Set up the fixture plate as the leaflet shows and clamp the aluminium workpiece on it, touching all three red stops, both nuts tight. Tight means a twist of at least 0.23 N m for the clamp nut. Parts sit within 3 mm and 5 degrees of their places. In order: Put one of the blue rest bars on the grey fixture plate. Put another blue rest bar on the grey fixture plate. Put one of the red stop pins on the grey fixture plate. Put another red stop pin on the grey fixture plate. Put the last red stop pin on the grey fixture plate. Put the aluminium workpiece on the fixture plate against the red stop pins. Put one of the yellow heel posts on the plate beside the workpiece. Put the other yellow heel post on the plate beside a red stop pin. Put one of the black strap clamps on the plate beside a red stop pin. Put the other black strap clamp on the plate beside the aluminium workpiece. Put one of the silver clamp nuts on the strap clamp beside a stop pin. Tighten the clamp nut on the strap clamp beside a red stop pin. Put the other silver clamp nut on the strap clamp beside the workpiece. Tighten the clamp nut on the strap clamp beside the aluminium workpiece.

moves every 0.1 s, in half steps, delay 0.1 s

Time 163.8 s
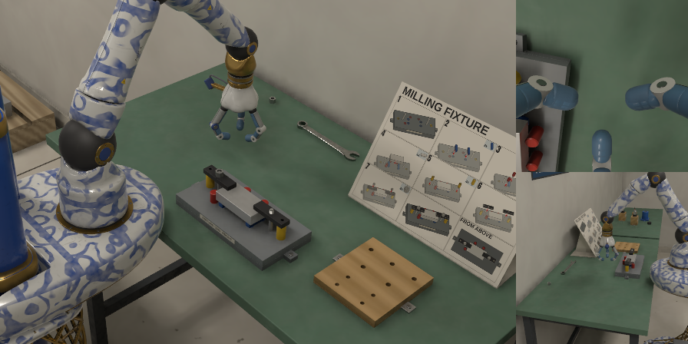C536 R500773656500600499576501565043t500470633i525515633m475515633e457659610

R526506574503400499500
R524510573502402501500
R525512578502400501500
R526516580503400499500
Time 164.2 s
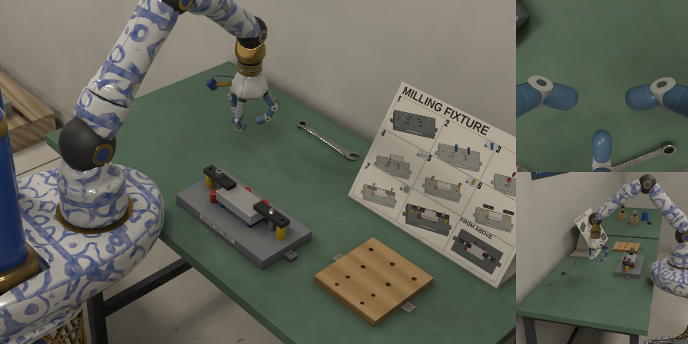C536 R505774671499600499520501598043t500470633i525515633m475515633e466669617

R526520580503402499500
R527532578503404499500
R524542573503416499500
R516546552503440499500
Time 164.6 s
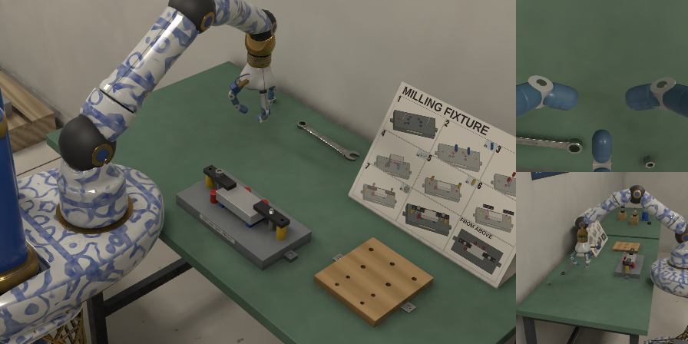C536 R511781689499600499444500583043t500470633i525515633m475515633e475685626

R507544530503464499500
R503526511503484499500
R501510504
hold
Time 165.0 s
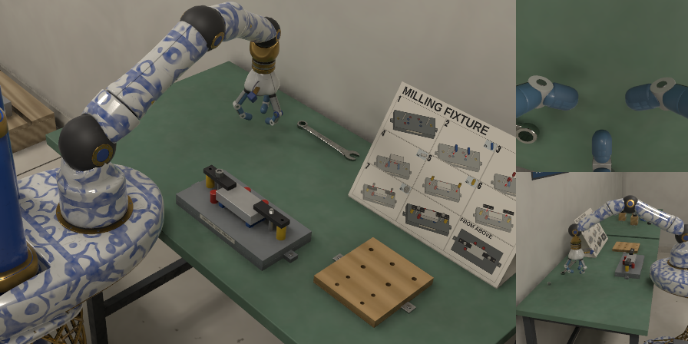C536 R513787694500600500431500572043t500470633i525515633m475515633e477691629

hold
hold
B505504500
B513510500
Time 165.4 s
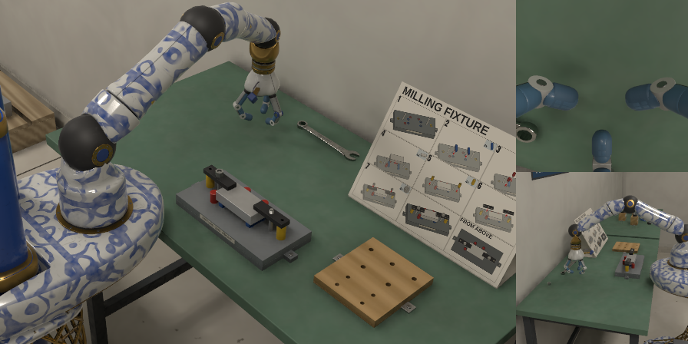C536 R513787694500600500431500572043t500470633i525515633m475515633e477691629

B521517500
B528523500
B532527500
R500500500 B535528500
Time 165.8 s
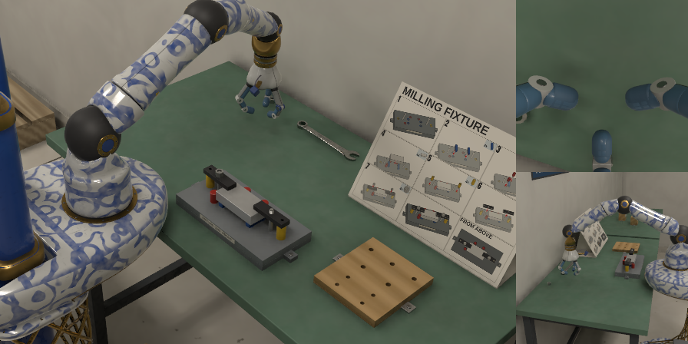C536 R514787706500600500431500572043t500470633i525515633m475515633e479691644

B533526500
B530524499
B524520499
B517514500
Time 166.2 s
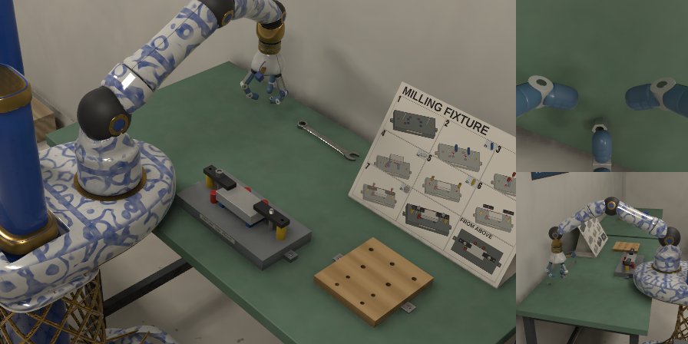C536 R517788725500600500431500572043t500470633i525515633m475515633e482691660

hold
hold
hold
hold
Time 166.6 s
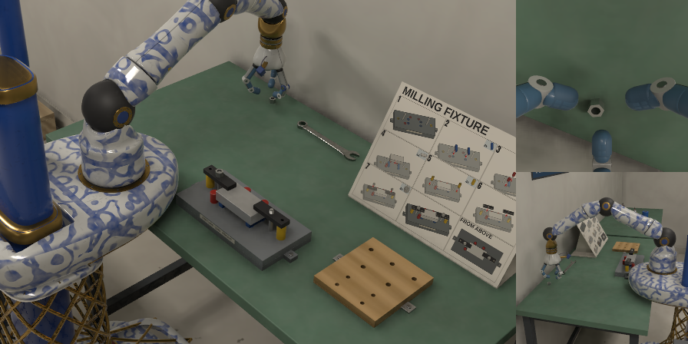C536 R518787727500600500431500572043t500470633i525515633m475515633e482691662

hold
hold
R508500515
R517502531
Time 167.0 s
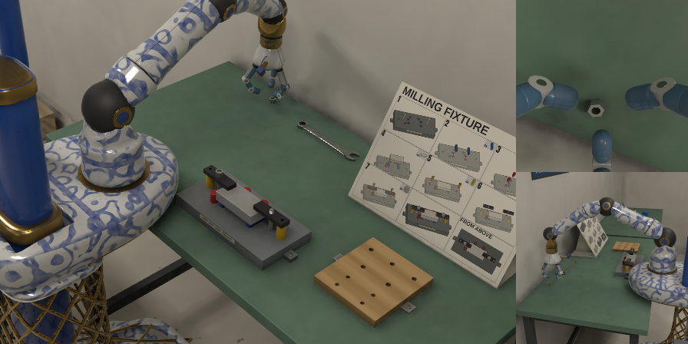C536 R518787729500600500431500572043t500470633i525515633m475515633e482692663

R519510532
R513516523
R506512513
hold
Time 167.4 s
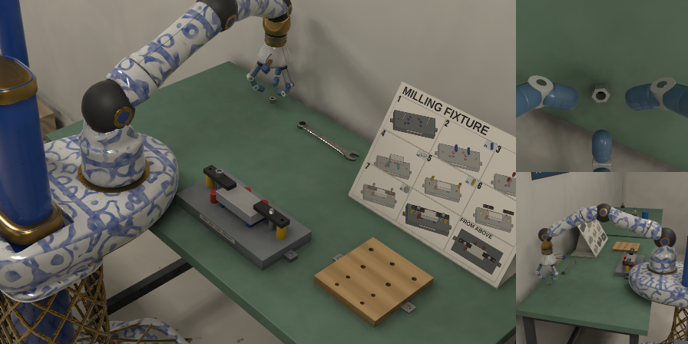C536 R521790734499600500431500572043t500470633i525515633m475515633e483700667

R502498501
hold
hold
R500510500500492500500i498498500m503499500
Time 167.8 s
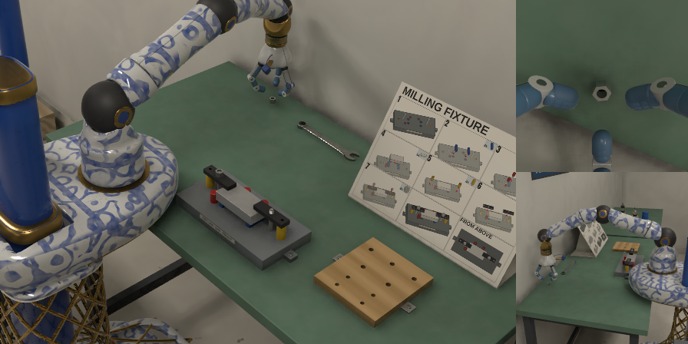C536 R521790734500600500431500572043t500470633i525515633m475515633e483700667

R499520502500486500500t500505500i493496500m508496500
R501528503500486500500t500509500i490494500m511494500
R502532501501488498500t500513500i489494500m510494500
R500530500t500510500i495497500m505497500
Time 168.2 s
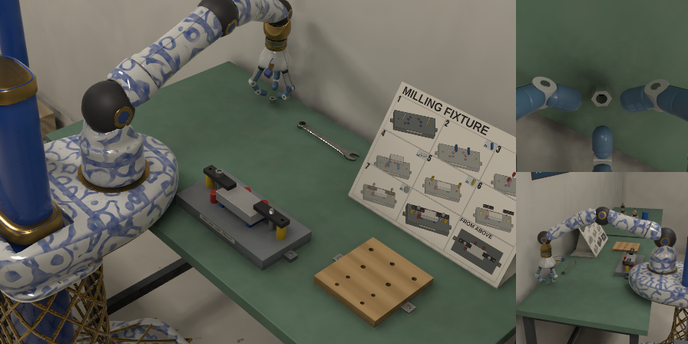C536 R522795734500600500424500565023t500479633i517510633m484510633e484704668

R500526500t500507500i496497500m504498500
R500518500t500498499i496498498m504497498
R500510500t500499500i498499500m502499500
Rt500500499i498499499m502499499
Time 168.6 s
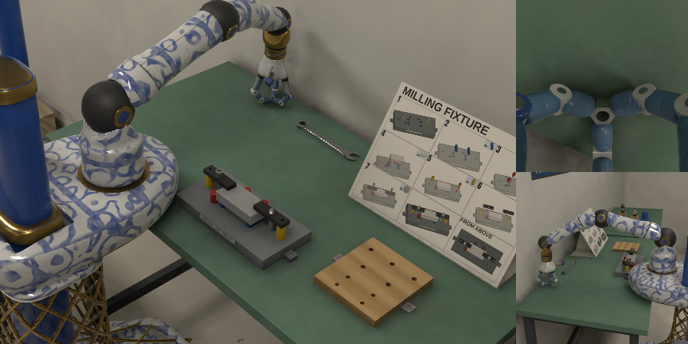C536 R522799734501600500424500565015t500482632i513507632m487507633e484706669

Rt500504498i495498497m505498497
Rt500505497i494497495m506496495
Ri494497496
hold
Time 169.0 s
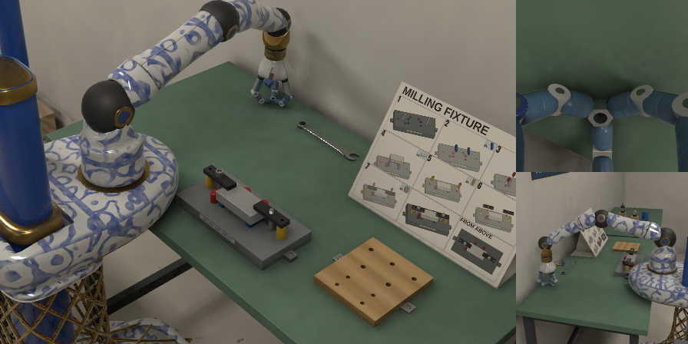C536 R522800734501600500424500565013t500484632i512507631m488507632e484706669

Rm505497497
hold
hold
R500470494
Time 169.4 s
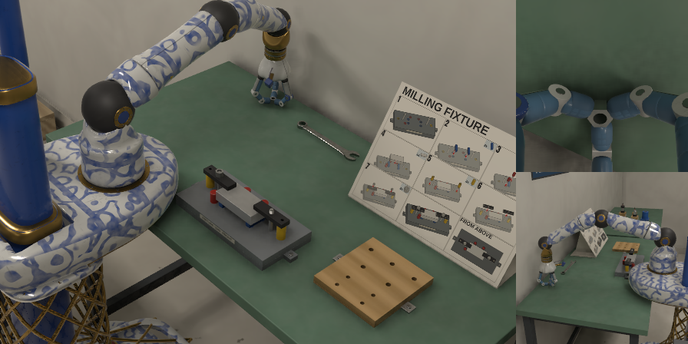C536 R522800734501600500424500565012t500484631i512507631m488507632e484706669

R499440483
R500424456
R499422428
R497430402
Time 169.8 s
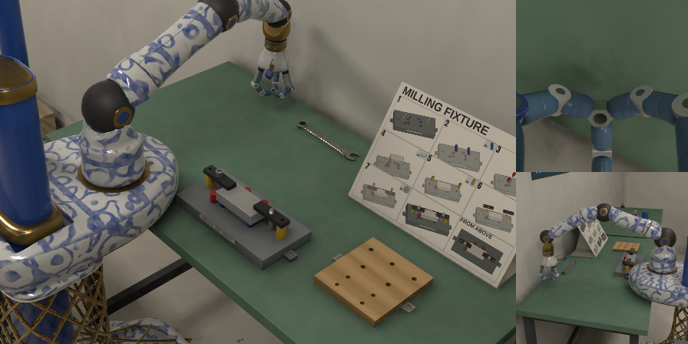C536 R521785725501600501424500565012t500484631i512507631m488507632e484690660

R497444387t500505498i494496497m507496496
R497458381t500506497i493496496m508496495
R496468379
R496474379497502501500
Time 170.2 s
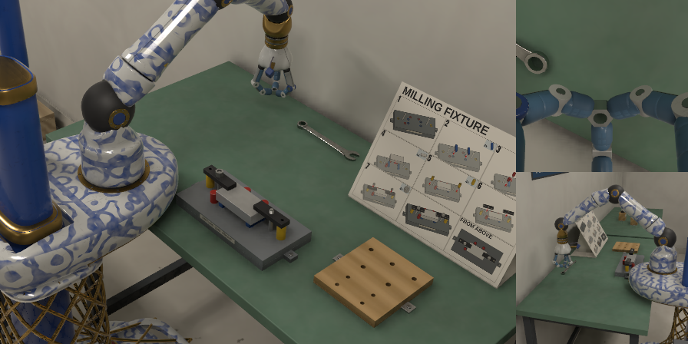C536 R521775700501600501424500565012t500485632i512507632m489507632e481671642

R497478377
R497482375m507496496
R498484373t500505498
R498488373
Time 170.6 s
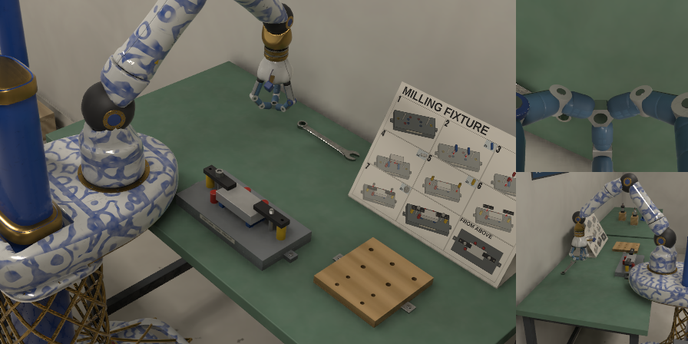C536 R520772677501600501425501566012t500485632i512507632m489507632e474659626

R497490377i494496496m506496496
R496492372497502501500t500504497i494497496m506497496
R497494375i495497497m505497497
R497496375t500504498
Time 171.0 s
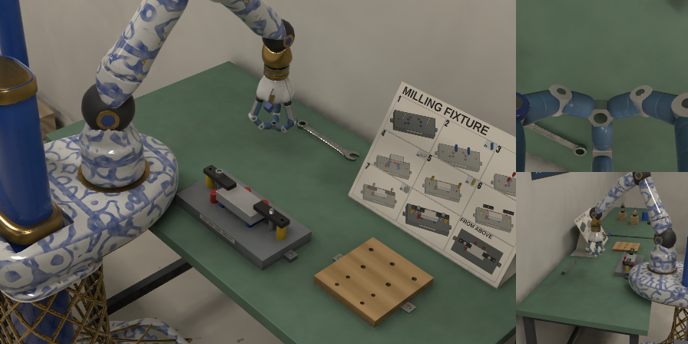C536 R519770650501600501425501566012t500485632i512507632m489507632e467653614

R497496375
R497496377t500503498i496498497
R497498375t500504498i495497497
R497500375497502501500t500503498i496498497m504498497
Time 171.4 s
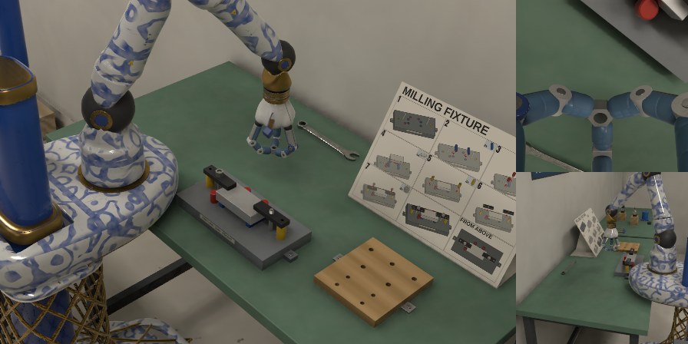C536 R518769619501600501425500566012t500484632i512507632m489507632e461650605

R496500379i496498498
R499500384
R498504392t500504498i495497497m505497497
R498512417i494497496m506497496
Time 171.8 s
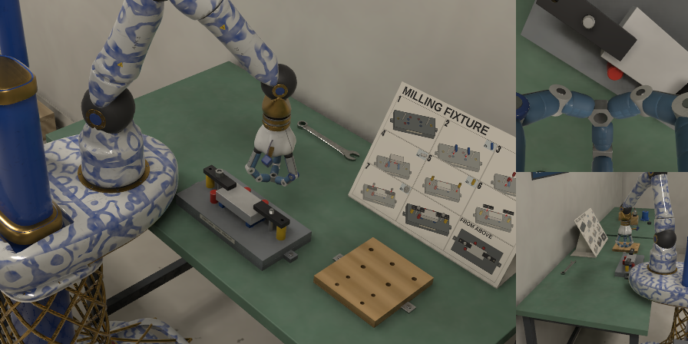C536 R518770594500600500426500567013t500484632i512507632m489507632e459650597

R499518447
R500512475t500503498i495497497m505497497
R501504492i496498498m503498498
hold
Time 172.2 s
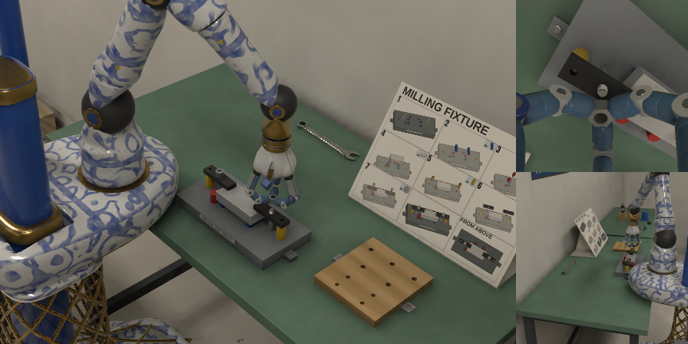C536 R517772586500600500426500567013t500484632i512507632m489507632e461652594

Rm504498498
hold
hold
hold
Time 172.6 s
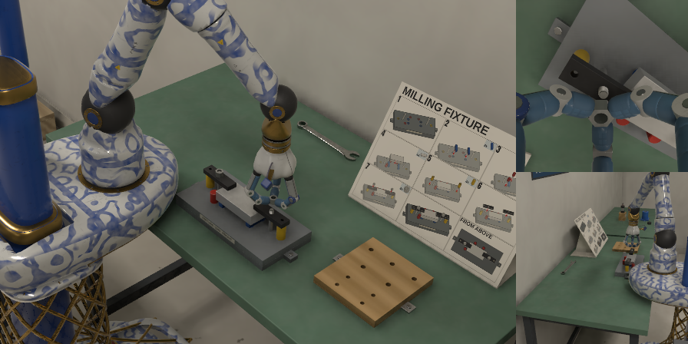C536 R517772586500600499426500567013t500485632i512507632m488507632e461652594

R499500502
hold
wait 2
R500502500501500498500
R500506500
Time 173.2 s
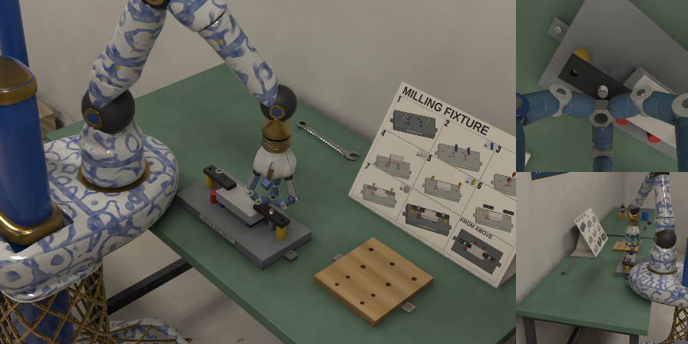C536 R517772587501600500426501567013t500485632i512507632m488507632e461651595

R498508499
R498510499
R500510500
R500508500
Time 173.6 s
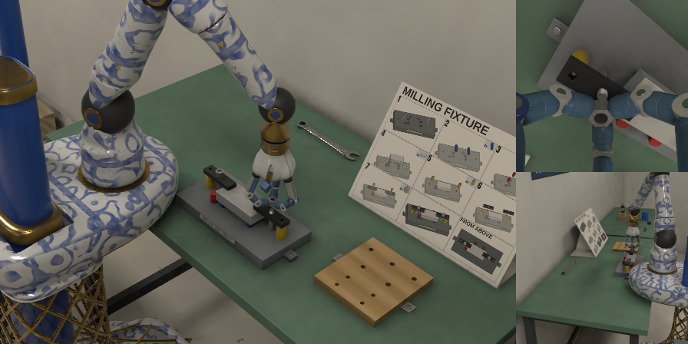C536 R517774586501600500426501567013t500485632i512507632m488507632e462652594

R500508500
R499510502
R500510500
R500510500
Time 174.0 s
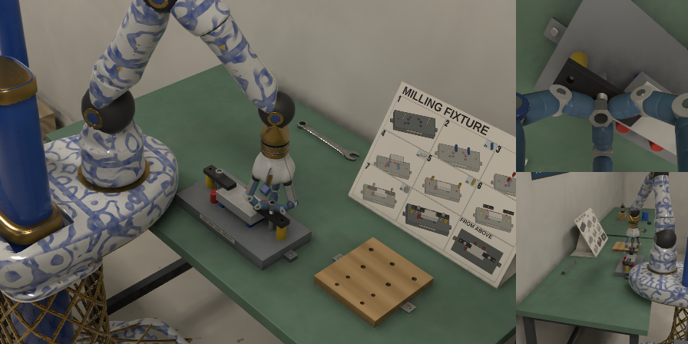C536 R517776587501600500426501567013t500485632i512507632m488507632e463653593

R500508500
R500506500
R500504500
R500500500i494497496m505497496
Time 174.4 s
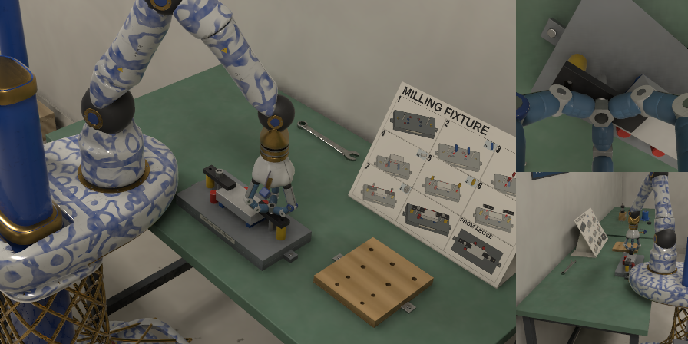C536 R517778587501600500426501567012t500485632i512508632m489507632e464653593

hold
hold
Rt500504498
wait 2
R501500503500550500500i493496496m506497497
R501500503500600500500m507497496
R502500501500616500500
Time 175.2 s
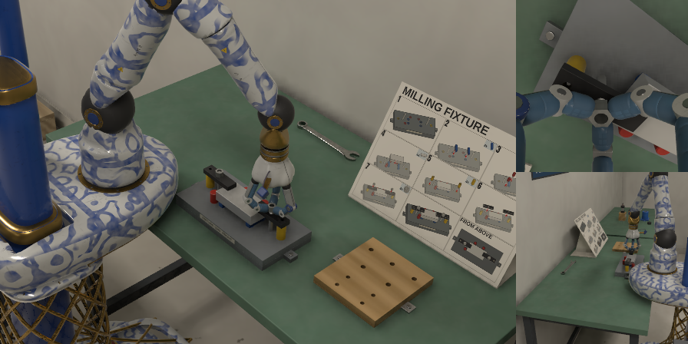C536 R517778587501600499455501589012t500485632i512507632m489507632e464653595

R502500501500616500500
R500500500500618500500
R500500500500620500500
R500500500500618500500i493497496m505497497
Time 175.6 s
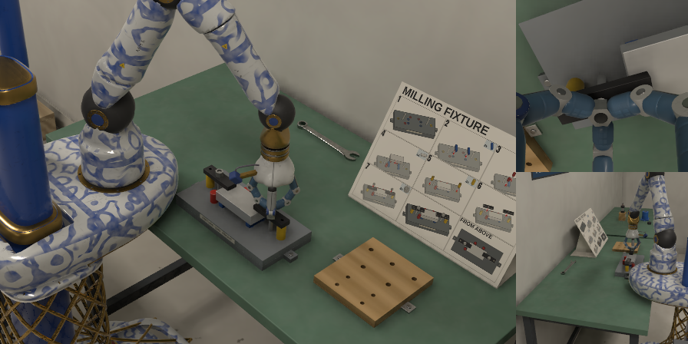C536 R517778587501600499530501595012t500485632i512507632m489507632e466653601

R500500500500618500500
R499500502500618500500
R499500502502618501500
R499500502502620501500
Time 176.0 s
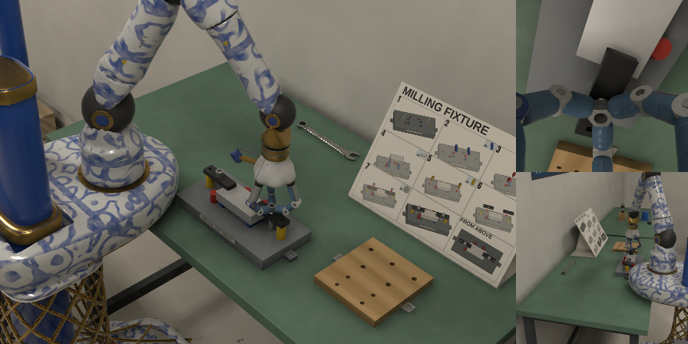C536 R517778586500600499597500526012t500485632i511507632m488507632e468653605

R500500500500616500500i495498497
R500500500500618500500
R499500502500618500500
R499500502500620500500
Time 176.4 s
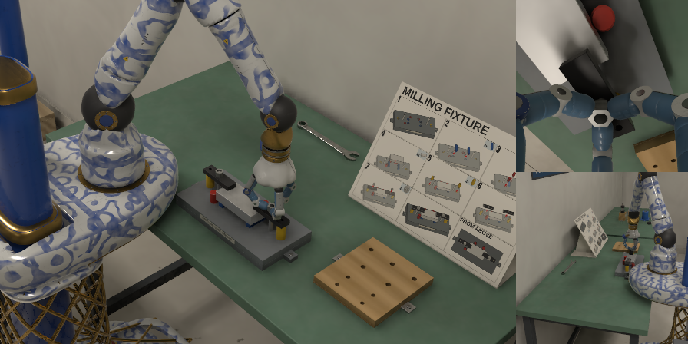C536 R517778586500600500587500451012t500485632i512507632m488507632e469654611

R499500502500620500500
R499500502500616500500
R499500502500616500500
R499500502500620500500
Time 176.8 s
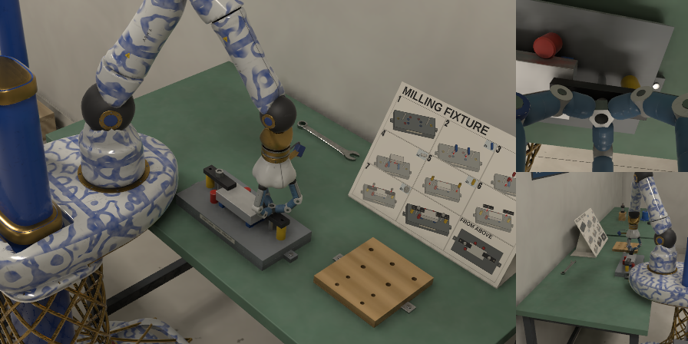C536 R517778586500600501506501400012t500485632i512508632m488508632e471656616

R499498502500620500500
R499498502500620500500
R502498501500616500500t500502499m505496497
R500498500500616500500m504497497
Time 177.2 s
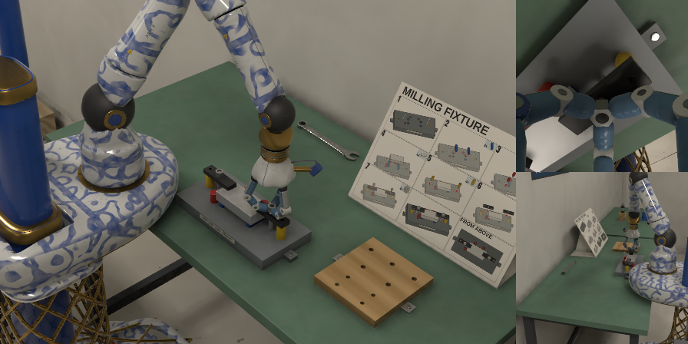C536 R517778586501600501433501426013t500485632i512508632m489508632e473658624

R500498500500610500500i495497497
R501498503500568500500
R502498501500524500500i495498497
R500498500t500502499i495498497
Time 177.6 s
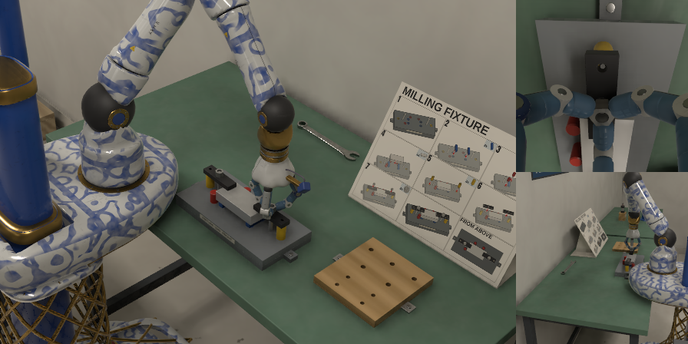C536 R517778587501600501402501480013t500485632i513508633m489508633e474660629

Rt500501499m503497498
Ri497498498m502498498
R500498500500494500500i499499499m501499499
R500498500500488500500t500500499i501500500m500501500
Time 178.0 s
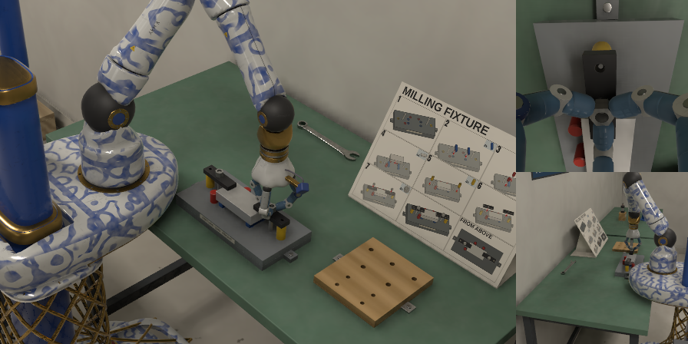C536 R517777587501600501403501477014t500485632i513508633m488508633e474660629

R500498500500472500500t500499500i501501500m499501500
R500498500500450500500t500498500i502501500m498501500
R500500500500424500500t500497500m498501499
R500500500500402500500t500496500i503502500m496502500
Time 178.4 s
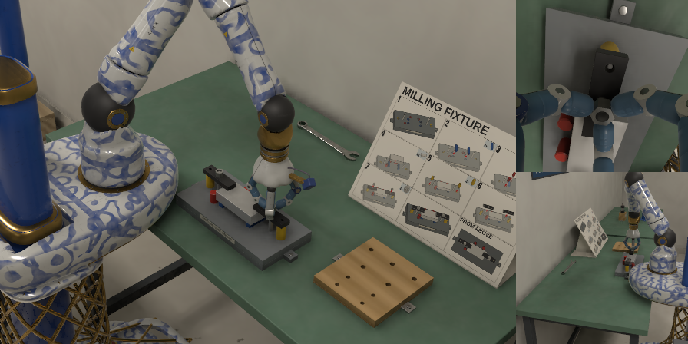C536 R517777587501600501417501445018t500483632i515509633m486509633e473658625

R500500500500390500500m497502500
R502500501500388500500m498501500
R500500500500390500500i501500500m499500500
R501500498500388500500m499500500
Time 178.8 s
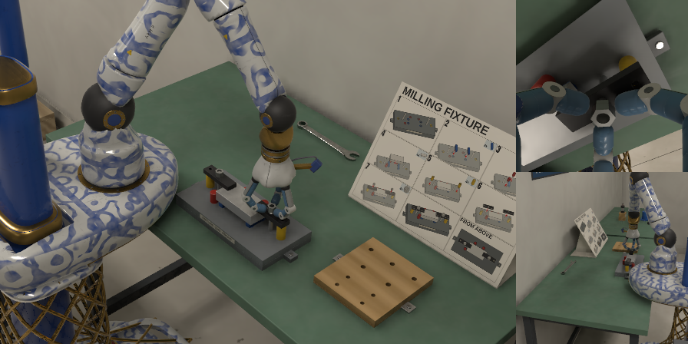C536 R517778587500600501495501400024t500480632i517511633m483511633e471656618

R501500498500390500500
R502500501500388500500m499500500
R499498502500388500500
R499500502502388501500
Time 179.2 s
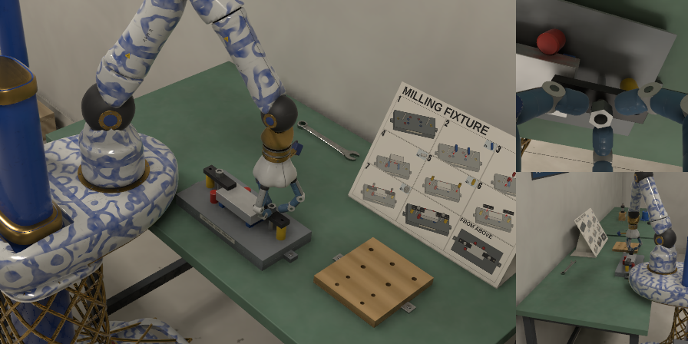C536 R517778587499600500571501430025t500479632i517511633m482511633e470655612

R500500500502388501500
R500500500500386500500
R500500500500388500500
R500500500500390500500
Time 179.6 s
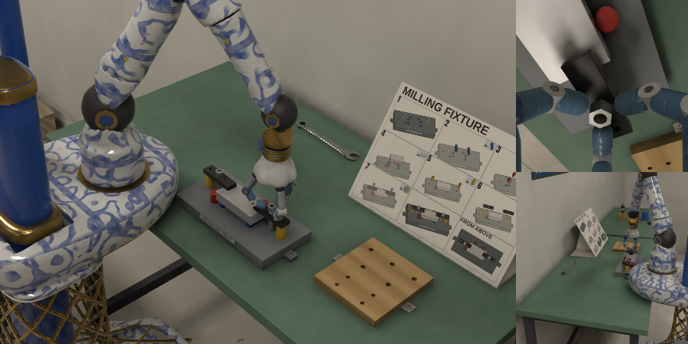C536 R517778587499600499600501497025t500479632i517511633m482511633e468654607

R500500500500390500500
R500500500502390501500
R500500500502388501500
R500500500500388500500
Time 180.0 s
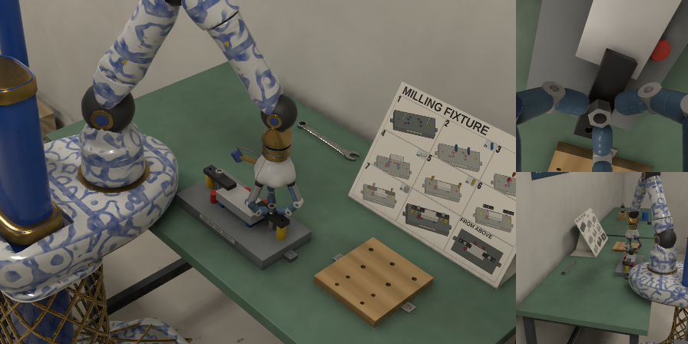C536 R517778586499600499561501579025t500479632i517511633m482511633e467653602

R499500502500388500500
R499500502500388500500
R500500500502390501500
R498500499502388501500
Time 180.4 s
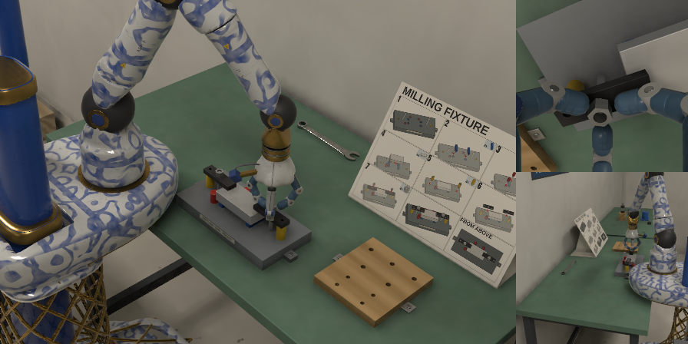C536 R517778587500600499492501600025t500479632i517511633m482511633e466653598

R498500499503388499500
R500500500501394498500
R500498500500436500500
R500498500500478500500
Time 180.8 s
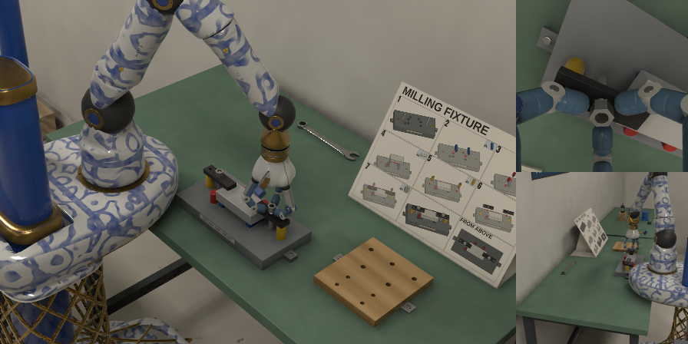C536 R517778587500600500429500570025t500479632i517511633m482511633e465653593

hold
hold
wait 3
R501500498
hold
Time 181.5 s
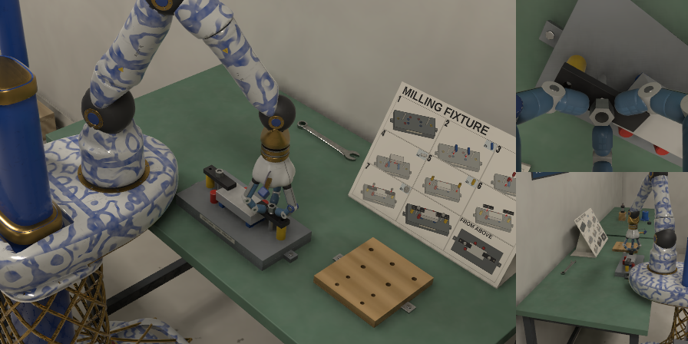C536 R517778586500600500429500570025t500479632i517511633m482511633e464653593

hold
hold
R500500500500504500500t500505501i495497500m504497500
R500500500500506500500
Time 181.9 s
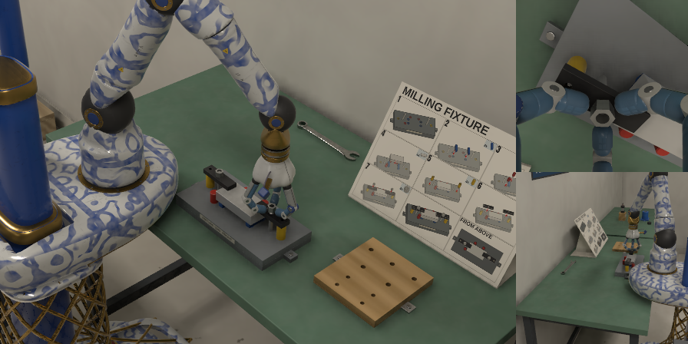C536 R517778586500600500429500571023t500480632i516510633m483510633e465653593

Rt500505500m504497500
R500500500500508500500t500501499i498498498m502499499
R500500500500548500500t500502498i496497496m504498497
R500500500500594500500t500502498i495497496
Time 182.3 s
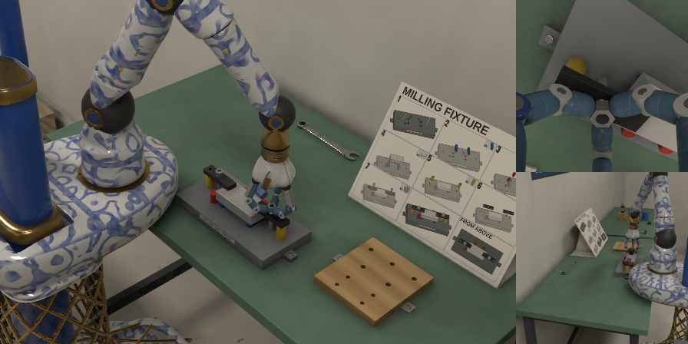C536 R517778586500600500442500582015t500484632i513507633m487508632e465653594

R500500500500614500500t500503498i494497496m504497497
R500500500500616500500t500503498m505496497
R500500500500616500500i493497496m506496496
R500498500500618500500t500504497i492497495
